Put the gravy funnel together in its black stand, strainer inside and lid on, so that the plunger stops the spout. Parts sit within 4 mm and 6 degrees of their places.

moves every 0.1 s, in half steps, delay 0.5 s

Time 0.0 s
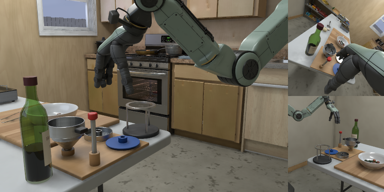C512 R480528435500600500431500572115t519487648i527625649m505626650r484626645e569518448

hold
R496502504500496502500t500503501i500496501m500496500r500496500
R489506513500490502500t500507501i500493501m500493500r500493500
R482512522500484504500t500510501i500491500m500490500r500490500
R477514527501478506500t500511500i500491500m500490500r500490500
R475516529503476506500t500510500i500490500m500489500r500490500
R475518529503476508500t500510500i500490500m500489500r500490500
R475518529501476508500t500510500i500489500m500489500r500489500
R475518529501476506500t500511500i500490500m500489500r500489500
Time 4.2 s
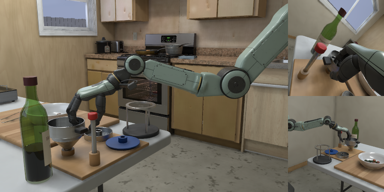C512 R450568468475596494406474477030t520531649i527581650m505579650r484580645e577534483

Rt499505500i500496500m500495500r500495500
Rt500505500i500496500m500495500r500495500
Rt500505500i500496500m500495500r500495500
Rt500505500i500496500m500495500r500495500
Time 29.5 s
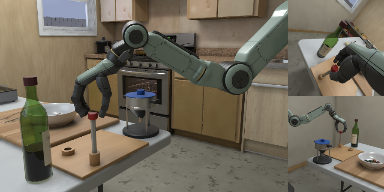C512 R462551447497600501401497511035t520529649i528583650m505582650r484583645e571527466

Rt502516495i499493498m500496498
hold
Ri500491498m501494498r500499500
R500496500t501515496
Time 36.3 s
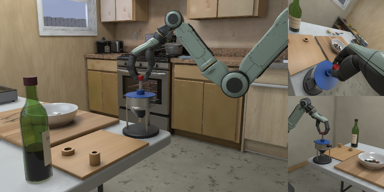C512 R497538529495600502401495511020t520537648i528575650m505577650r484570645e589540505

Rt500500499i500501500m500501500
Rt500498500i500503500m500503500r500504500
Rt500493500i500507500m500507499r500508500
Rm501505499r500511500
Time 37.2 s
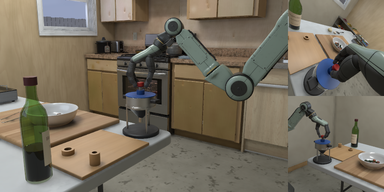C512 R497542529495600502401495511030t520532648i528580650m504582650r484576645e591542504

R532452537
R549472557
R560490570
R563494571
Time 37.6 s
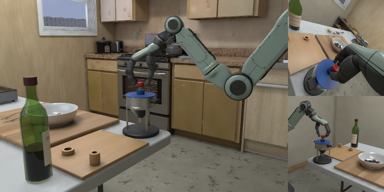C512 R497538529495600502401495511037t520528648i528584650m505584650r484584645e588539506

R555496560
R541498544500500498500
R523498528
R510498513
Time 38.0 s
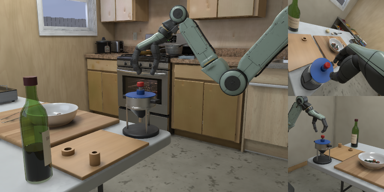C512 R505530539495600502401494511037t520528648i528584650m505583650r484584645e590538513

hold
hold
hold
hold
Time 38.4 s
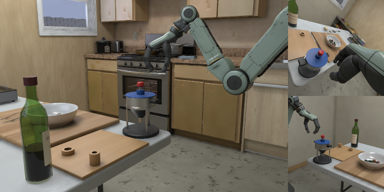C512 R516529551495600502401495511037t520528648i528584650m505583650r484584645e594538519

hold
hold
hold
hold
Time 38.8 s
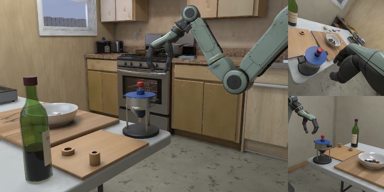C512 R517529552495600502401495511037t520528648i528584650m505583650r484584645e594538519

hold
hold
hold
hold
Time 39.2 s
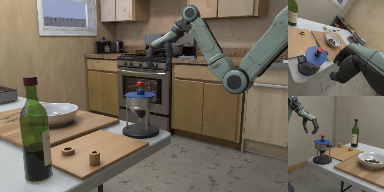C512 R517529552495600502401495511037t520528648i528584650m505583650r484584645e594538519

hold
hold
hold
hold
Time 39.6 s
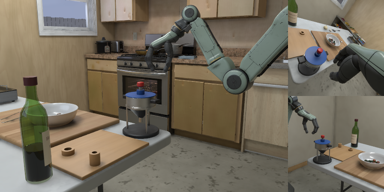C512 R517529552495600502401495511037t520528648i528584650m505583650r484584645e594538519

done
